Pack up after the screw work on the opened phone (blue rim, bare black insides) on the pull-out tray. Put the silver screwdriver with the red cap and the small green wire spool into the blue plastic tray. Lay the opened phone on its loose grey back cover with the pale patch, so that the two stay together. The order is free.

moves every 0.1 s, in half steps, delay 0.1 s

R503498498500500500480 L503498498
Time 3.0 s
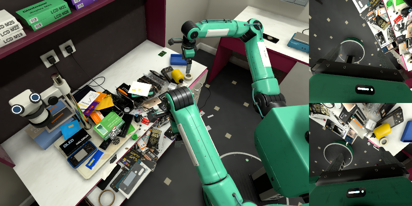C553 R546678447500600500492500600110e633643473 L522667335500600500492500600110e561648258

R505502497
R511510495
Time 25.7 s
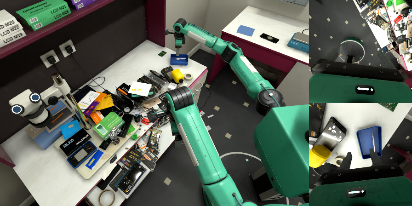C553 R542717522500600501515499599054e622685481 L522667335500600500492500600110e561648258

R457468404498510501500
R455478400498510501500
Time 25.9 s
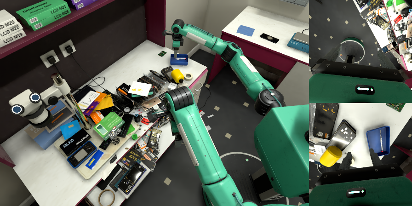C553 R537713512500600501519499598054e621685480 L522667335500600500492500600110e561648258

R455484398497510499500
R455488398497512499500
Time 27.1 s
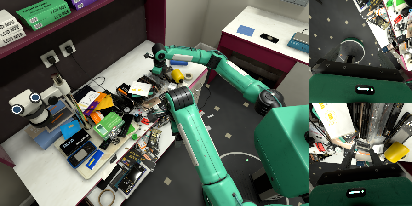C553 R506711446500600500542500591054e591689468 L522667335500600500492500600110e561648258

R459500395498510501500e443488461
R461500399498510501500e439490456
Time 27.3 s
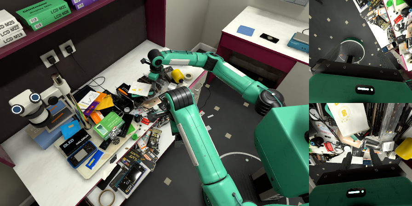C553 R501712435500600500546500589054e585687464 L522667335500600500492500600110e561647258

R458502401500510500500e439486452
R455502400500510500500e433486444
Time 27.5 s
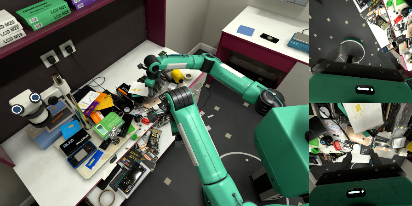C553 R497712424500600500549500587054e578685459 L522667335500600500492500600110e561647258

R453504397500510500500e434494438
R453508397499510503500
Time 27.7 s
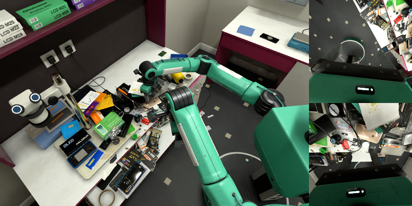C553 R491713412501600500553499585054e571684452 L522667335500600500492500600110e561647258

R455510400499510503500
R458512401500510500500
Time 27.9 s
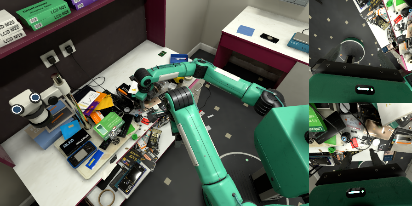C553 R486714401500600500556500583054e564685444 L522667335500600500492500600110e561647258

R459518403500512500500
R460526401501510502500
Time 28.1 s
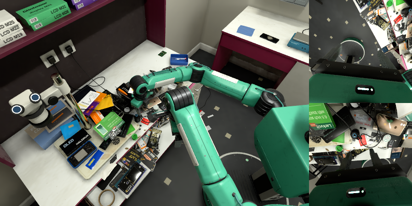C553 R481716391501600500560500580054e559685436 L522667335500600500492500600110e561647258

R463534405499508503500e455506422
R468540413498508501500
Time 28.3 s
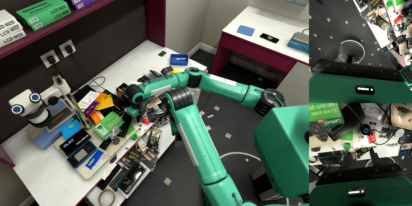C553 R476721380500600500562500578054e554686427 L522667335500600500492500600110e561648258

R476548432
R482556452501502502500
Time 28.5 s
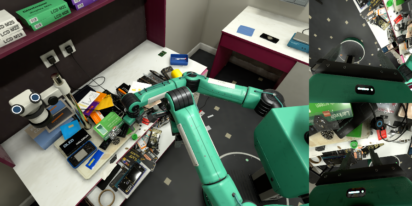C553 R473726372501600500564500577054e551688421 L522667335500600500492500600110e561648259

R490546475
R497530492
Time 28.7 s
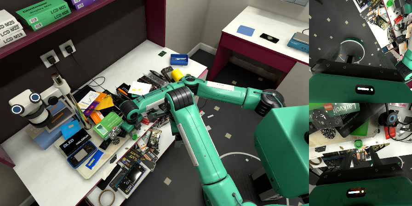C553 R472732369500600500564499577054e550691418 L522667335500600500492500600110e561648259

R501512502
R503502501
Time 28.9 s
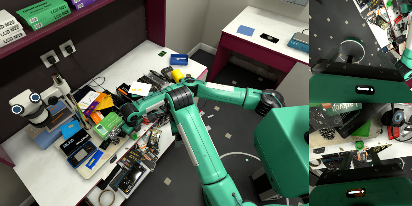C553 R472734369500600500564500577054e550692418 L522667335500600500492500600110e561648259

hold
hold
R502504499
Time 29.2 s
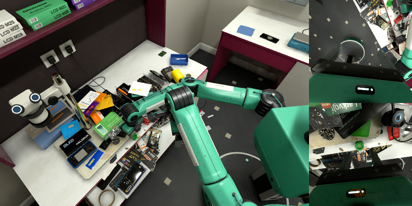C553 R472734369500600500564500577054e550692418 L522667335500600500492500600110e561648259

R499514498
R498528497
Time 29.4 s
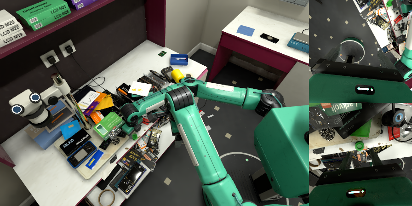C553 R472735369500600500564500577054e550693418 L522667335500600500492500600110e561648259

R499540496
R501542497
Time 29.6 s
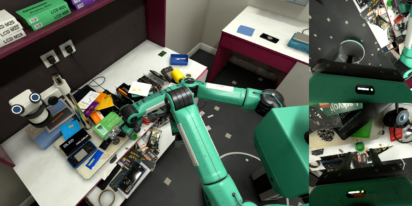C553 R471739369500600500564500577054e550695417 L522667335500600500492500600110e561648259

R502538499
R503526501e499508496
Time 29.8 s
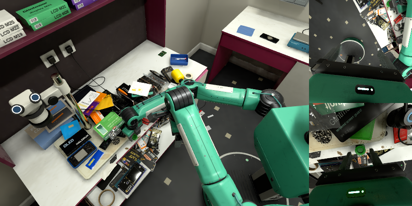C553 R471744369500600500564500577054e550697417 L522667335500600500492500600110e561648259

R503516501
hold
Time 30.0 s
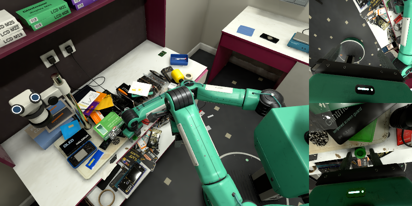C553 R471747369500600500564500577054e550697417 L522667335500600500492500600110e561647258

hold
R502498499500500500460
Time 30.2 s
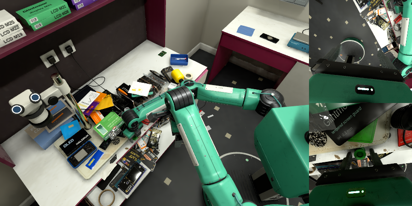C553 R471747369500600500564500577054e551698418 L522667335500600500492500600110e561647258

R502498499500500500460
R502498499500500500460
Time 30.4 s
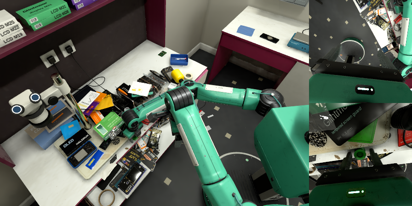C553 R471747369500600500564500577037e551698417 L522667335500600500492500600110e561647258

R502496499500500500468
hold
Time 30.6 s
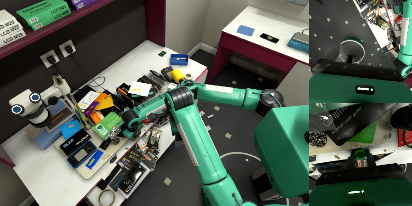C553 R471747369500600500564500577031e550698417 L522667335500600500492500600110e561647258

hold
R503498498
hold
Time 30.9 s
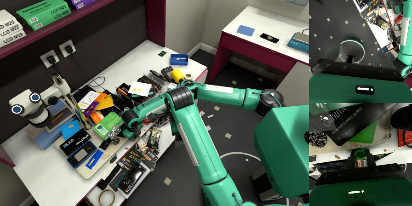C553 R471747369500600500564500577031e550698417 L522667335500600500492500600110e561647258

hold
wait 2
R502488499
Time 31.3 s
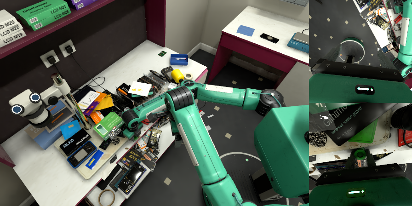C553 R471747369500600500564500577031e550698417 L522667335500600500492500600110e561647258

R503474501
R504454502
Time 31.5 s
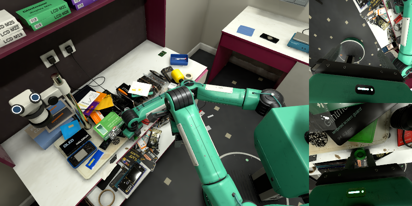C553 R471745369500600500564500577031e550697418 L522667335500600500492500600110e561647258

R507434507
R513418523500502500500
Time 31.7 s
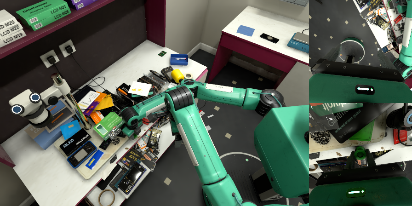C553 R471738370500600500564500577031e550694419 L522667335500600500492500600110e561647258

R520412537500504500500
R528418553500508500500e516464542
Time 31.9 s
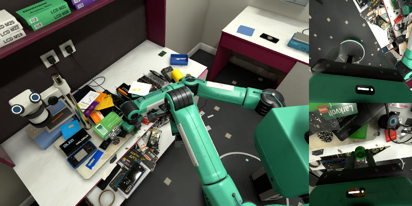C553 R473729374500600500565500576031e552690422 L522667335500600500492500600110e561647258

R537428566500512500500e525472555
R544442579500516500500e535480566
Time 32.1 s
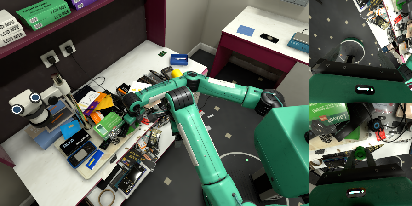C553 R477721382499600500569500573031e555687429 L522667335500600500492500600110e561647258

R545454585500516500500
R545464588501516497500
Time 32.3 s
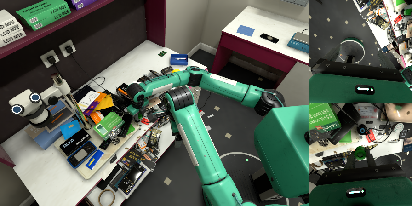C553 R482716391499600500573501568031e560685437 L522667335500600500492500600110e561647258

R545472592501516497500
R545478592500516500500e553480565 Le499500503
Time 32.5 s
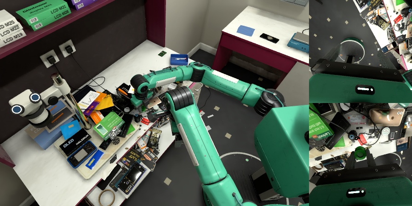C553 R486713402500600500577500563031e565685445 L522667335500600500492500600110e561647258

R548484593500518500500e559476566
R549488595500518500500
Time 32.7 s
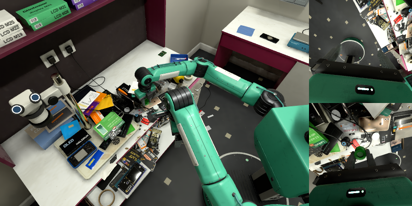C553 R492711412500600500582500558031e572682453 L522667335500600500492500600110e561647258

R547494591500516500500
R545498592502516499500
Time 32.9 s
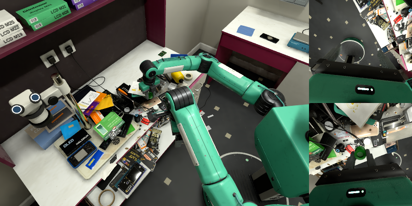C553 R497711423499600500585501553031e579682459 L522667335500600500492500600110e561647258

R545498595502516499500
R545498595500518500500
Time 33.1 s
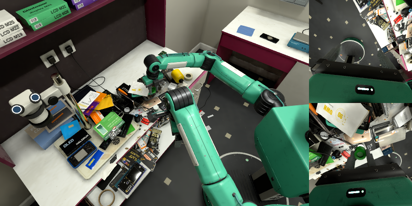C553 R501711434500600500588500547031e585683464 L522667335500600500492500600110e561647258

R546496594500518500500
R546496594500516500500
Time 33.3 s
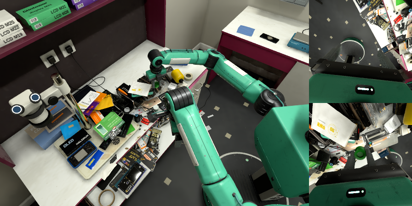C553 R506711444499600500591501541031e592683469 L522667335500600500492500600110e561647258

R546496594502516499500
R546498594502516499500
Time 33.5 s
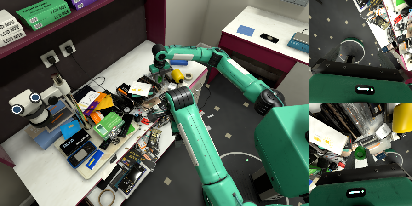C553 R511711455500600500594500535031e599683472 L522667335500600500492500600110e561647258

R546500590500516500500
R547500591500518500500
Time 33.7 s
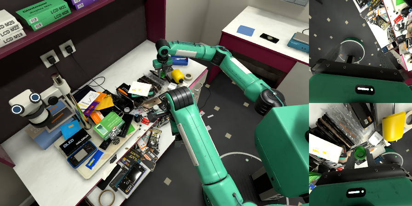C553 R516711465500600500596500530031e605684475 L522667335500600500492500600110e561647258

R549500595500518500500
R549502595500516500500
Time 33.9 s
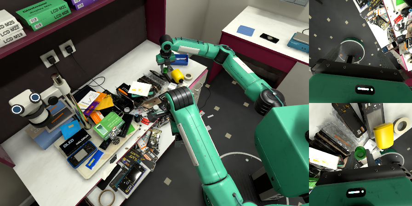C553 R521711476500600499597500523031e610684477 L522667335500600500492500600110e561647258

R550504596502516499500
R549506595502516499500
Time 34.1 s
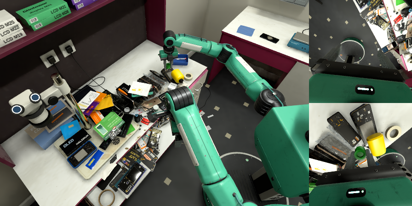C553 R526712487500600500599500517031e616684479 L522667335500600500492500600110e561647258

R548506593501516502500
R551506594501518502500
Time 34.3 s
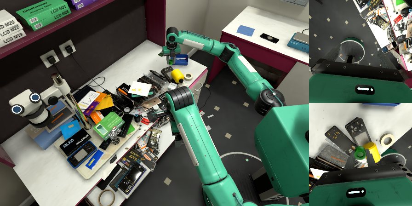C553 R531713498500600499599500511031e620683480 L522667335500600500492500600110e561647258

R551508594502518499500
R548516593502516499500
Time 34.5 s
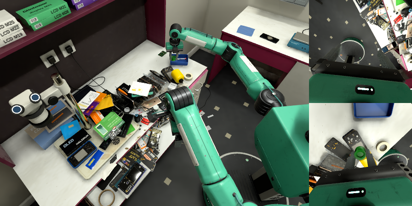C553 R537715508500600500600500503031e623683481 L522667335500600500492500600110e561647258

R546524590501516502500
R546532587501514502500
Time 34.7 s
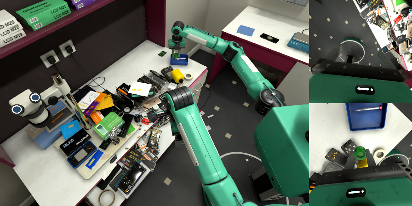C553 R542717519500600499600500497031e625683481 L522667335500600500492500600110e561647258

R546540580502512499500
R537550559502508499500
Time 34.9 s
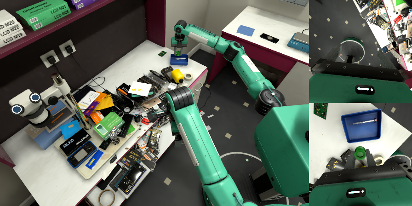C553 R547722528500600499600500493031e626684481 L522667335500600500492500600110e561647258

R524556539
R512544518
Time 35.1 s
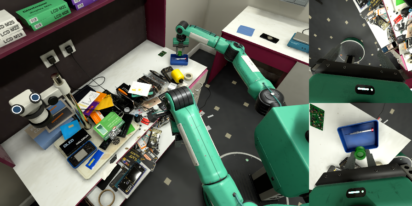C553 R549729533500600500600499491031e627684482 L522667335500600500492500600110e561647258

R505526504
R502510499
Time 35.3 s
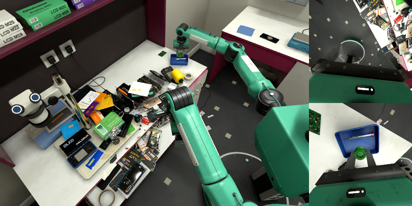C553 R550732534500600500600500491031e627684482 L522667335500600500492500600110e561647258

hold
hold
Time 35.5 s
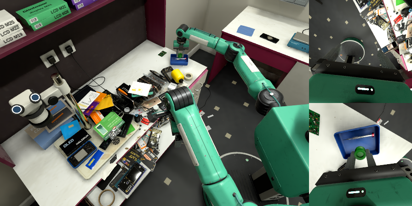C553 R550733534500600500600500491031e627684482 L522667335500600500492500600110e561647258

R501504497
R498516497
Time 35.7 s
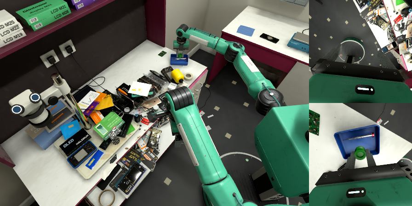C553 R550733534500600500600500491031e627684482 L522667335500600500492500600110e561647258

R498532497
R498544497
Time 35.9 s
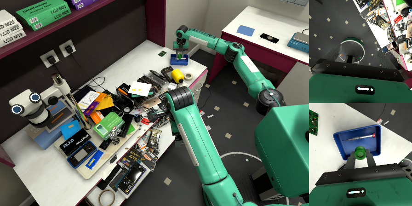C553 R549737534500600500600500491031e627685482 L522667335500600500492500600110e561647258

R501542497
R501532497
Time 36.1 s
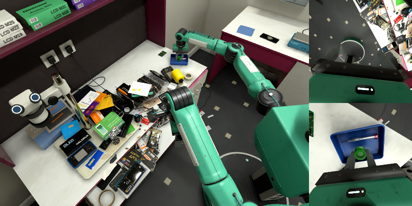C553 R549742534501600500600499491031e627685482 L522667335500600500492500600110e561647258

R501520497
R501512497
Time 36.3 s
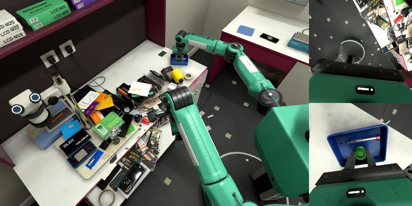C553 R549745533500600500600500491031e626686482 L522667335500600500492500600110e561647258

R503506498
R503500498501500502515
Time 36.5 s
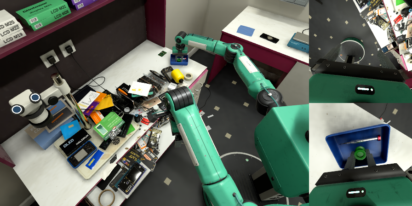C553 R549746533500600500600500491031e626686482 L522667335500600500492500600110e561647258

hold
hold
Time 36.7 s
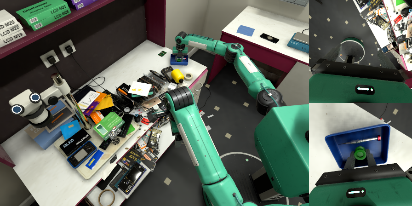C553 R549746533500600500600500491046e627686482 L522667335500600500492500600110e561647258

hold
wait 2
R502486499
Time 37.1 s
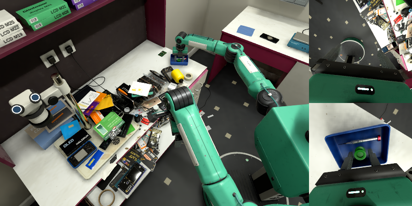C553 R549746533500600500600500491046e627686482 L522667335500600500492500600110e561647258

R502474499
R502458496
